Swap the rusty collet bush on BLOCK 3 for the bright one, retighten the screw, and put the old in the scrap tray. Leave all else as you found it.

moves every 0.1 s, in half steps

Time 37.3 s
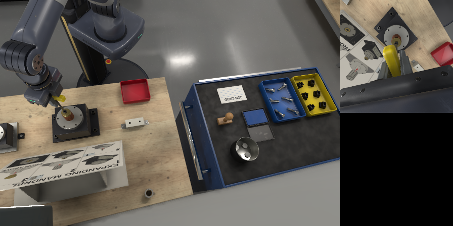C566 R429673327500600500533500594017e445594408

R500500502500608498500
R500500502500606498500
R500500502500608500500
R502498500500606500500
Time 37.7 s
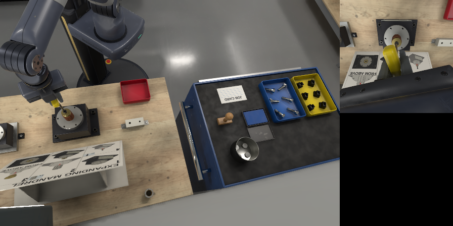C566 R429673328500600500591500541017e445595408

R502498502498608500500
R500498502498606500500
R500498502500606498500
R500500500500606498500
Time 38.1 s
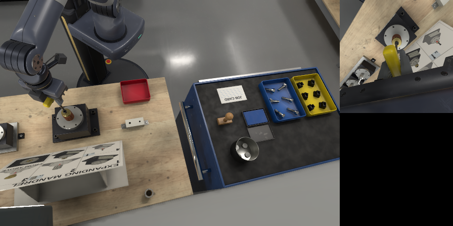C566 R429673328500600500593500462017e445594408

R500500500500606500500
R502498502500604500500
R502498502500608500500
R500500502498606500500
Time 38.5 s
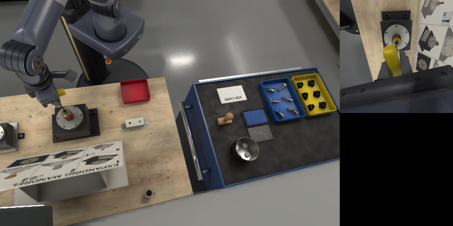C566 R429673328500600500537500407017e445595408

R500500500498606500500
R500498502500606498500
R500498502500608498500
R500498500500608500500
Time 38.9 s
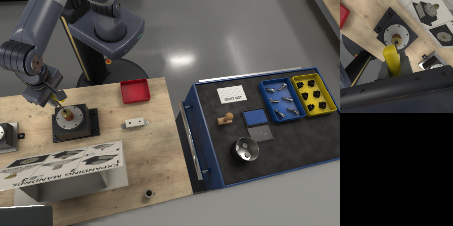C566 R429673328500600500459500409017e445594408

R502498500500606500500
R502500502500598500500
R500500502500564500500
hold
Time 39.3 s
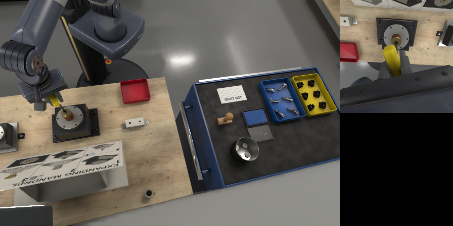C566 R429673327500600500416500446017e445595408

hold
hold
R502506502
R502512500
R502512500
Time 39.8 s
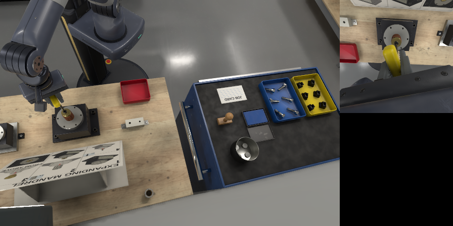C566 R429675327500600500416500446017e445595407

R502508500
R502506502498502500500
R500504502
R500504502500500500500
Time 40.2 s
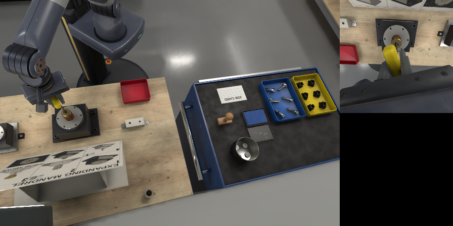C566 R429676327500600499416500446017e445595407

R500506500
R502504500
hold
hold
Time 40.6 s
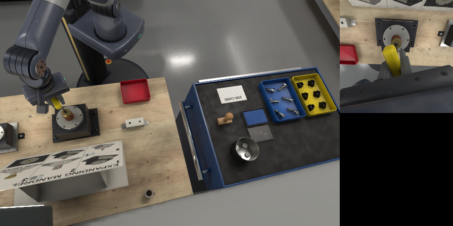C566 R429677327500600500416500446017e445595407

R502500500498484500500
R502500500500464500500
R502498498500436500500
R502500500500410500500
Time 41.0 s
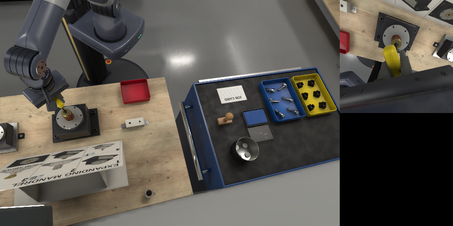C566 R429677327499600501441500419017e445595407

R502500500498396498500
R502500500500396498500
R502500500500394500500
R502500500500392500500
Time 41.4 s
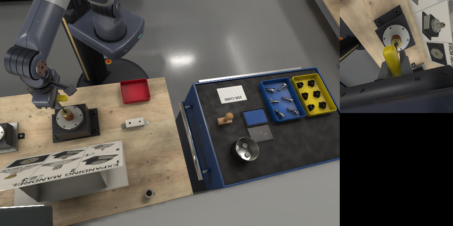C566 R429677327499600500516500401017e445595407

R502500500500394498500
R502500500500396498500
R502500500500392500500
R502500502500394500500
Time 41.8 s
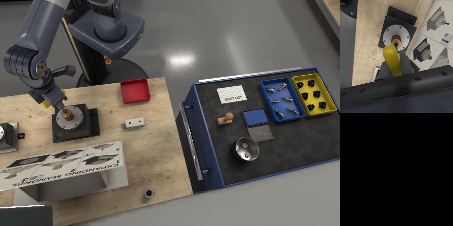C566 R429677327499600500582500443017e445595407

R502500502500396500500
R502500502500394500500
R502500500502394500500
R502500500502394500500
